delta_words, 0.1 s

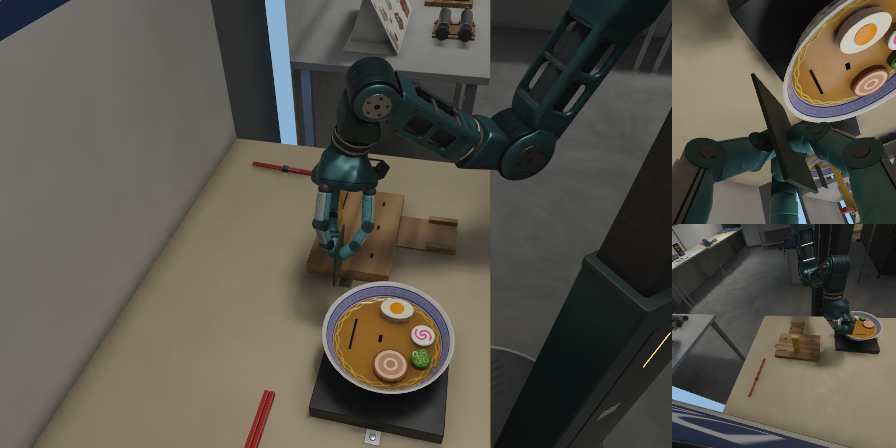R -10 538 515, -12 83 -54, 33 -48 -81, 0, tips 0 -7 151, 9 5 153, -6 3 151. Base. Camera 729, -1 69 73, 100 2 0

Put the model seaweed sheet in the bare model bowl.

R right 12 down 5 near 47 tipnear 1 open 11t500515490i477486484m521488485 B500500500
